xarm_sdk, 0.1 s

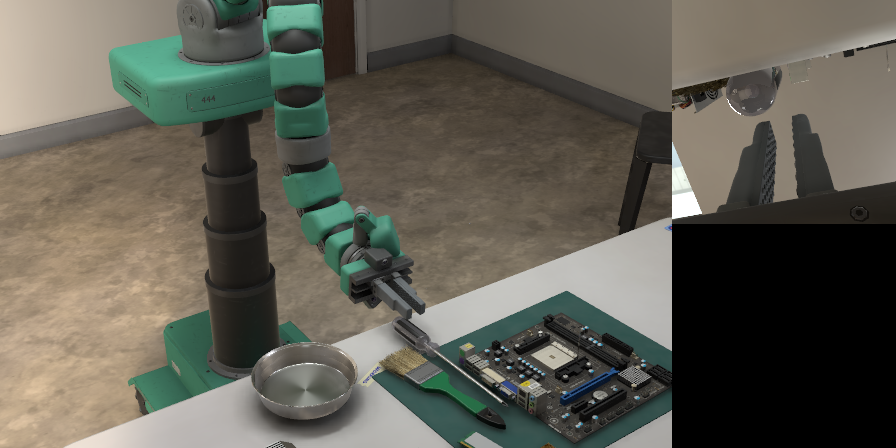R 751 -44 51, 99 1 -12, -1 100 -1, 14. Camera 1759 -755 846, -77 44 -46, 52 85 -4
arm.set_servo_cartesian([750.5, -44.2, 50.9, -176.4, 83.2, -175.7])
arm.set_gripper_position(110)

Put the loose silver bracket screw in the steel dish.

arm.set_servo_cartesian([765.3, -19.6, 67.2, -179.1, 74.4, -178.3])
arm.set_gripper_position(108)
